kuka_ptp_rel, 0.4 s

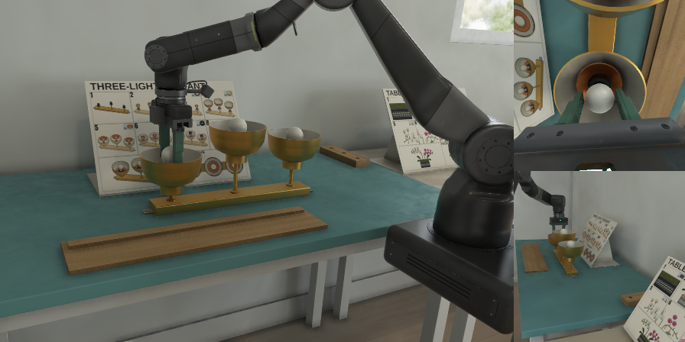R joints -55 55 52 0 73 -44, 490 495 131, 0 0 -100, -99 -15 0, 51. Torso joints 379. Base. Camera -500 825 416, 84 -47 -29, -47 -88 6

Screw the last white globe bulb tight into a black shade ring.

PTP_REL {A1 -0.07, A2 -0.12, A3 0.15, A4 -0.17, A5 -0.18, A6 -24.31}
GRIP(48.3)
